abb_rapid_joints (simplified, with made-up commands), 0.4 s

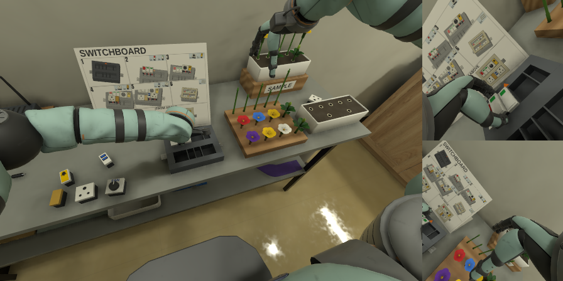R joints 84 88 -51 119 -128 95 -155, 487 -278 326, 0 0 -100, 100 0 0, 81, tips 13 -10 103, 18 89 104, 3 90 105. L joints 93 20 -94 85 71 -84 124, 529 -57 51, 1 1 -100, -100 -1 -1, 45, tips 13 -10 105, 17 -67 105, 4 -67 106. Torso joints 236. Base. Camera 139 -27 551, 55 -21 -80, -30 -95 4
T_ROB_R: MoveAbsJ [84.2,88.4,-50.7,118.9,-127.8,95.3,-155.0], v10, fine, tool0;
T_ROB_R: g_MoveTo 80.6;
T_ROB_R: Set_thumb [12.6,-10.4,103.3];
T_ROB_R: Set_index [17.8,89.0,104.3];
T_ROB_R: Set_middle [3.4,89.6,105.3];
T_ROB_L: MoveAbsJ [92.6,19.9,-93.7,85.0,70.9,-83.9,123.7], v10, fine, tool0;
T_ROB_L: g_MoveTo 44.6;
T_ROB_L: Set_thumb [13.2,-10.1,104.7];
T_ROB_L: Set_index [17.5,-67.2,105.4];
T_ROB_L: Set_middle [3.7,-67.3,105.6];
Set_torso [235.8];
Set_base [0.0,0.0,0.0];

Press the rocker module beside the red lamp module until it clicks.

T_ROB_R: MoveAbsJ [84.1,88.4,-50.7,118.9,-127.8,95.3,-154.9], v10, fine, tool0;
T_ROB_L: MoveAbsJ [94.1,21.2,-93.0,88.7,73.1,-86.8,125.9], v50, fine, tool0;
T_ROB_L: g_MoveTo 59.3;
T_ROB_L: Set_thumb [13.2,-3.1,104.7];
T_ROB_L: Set_index [17.5,-75.2,105.4];
T_ROB_L: Set_middle [3.7,-75.3,105.6];
Set_base [0.1,-0.1,0.0];
